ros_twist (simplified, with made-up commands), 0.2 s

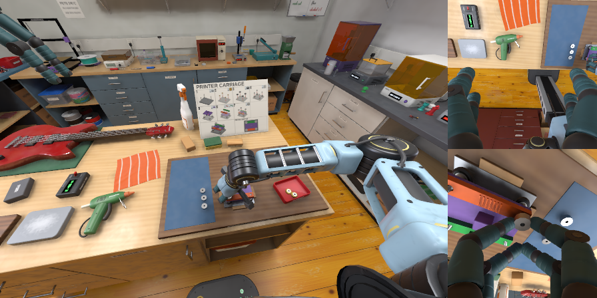R 402 -70 952, 26 12 -96, -44 90 0, 15, tips 18 -15 130, 19 16 130, -19 5 127, -19 -7 128. L 476 304 1351, 0 0 -100, 0 -100 0, 112, tips 19 66 131, 19 -66 131, -19 -66 131, -19 66 131. Base. Head -10 45. Camera 134 -13 1447, 69 -12 -71, -17 -98 0

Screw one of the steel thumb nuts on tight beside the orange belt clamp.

right_twist: {linear: {x: 0.001, y: 0.000, z: -0.004}, angular: {x: 0.01, y: -0.01, z: -0.12}}
right_gripper: {position: 0.001}
right_thumb: {thumb_x: 0.000, thumb_y: 0.000, thumb_z: 0.000}
right_index: {index_x: 0.000, index_y: 0.000, index_z: 0.000}
right_middle: {middle_x: 0.000, middle_y: 0.000, middle_z: 0.000}
right_ring: {ring_x: 0.000, ring_y: 0.000, ring_z: 0.000}
left_twist: {linear: {x: 0.000, y: 0.000, z: 0.000}, angular: {x: 0.00, y: 0.00, z: 0.00}}
left_gripper: {position: 0.112}
left_thumb: {thumb_x: 0.000, thumb_y: 0.000, thumb_z: 0.000}
left_index: {index_x: 0.000, index_y: 0.000, index_z: 0.000}
left_middle: {middle_x: 0.000, middle_y: 0.000, middle_z: 0.000}
left_ring: {ring_x: 0.000, ring_y: 0.000, ring_z: 0.000}
cmd_vel: {linear: {x: 0.000, y: 0.000}, angular: {z: 0.00}}
head: {pan: 0.00, tilt: 0.00}
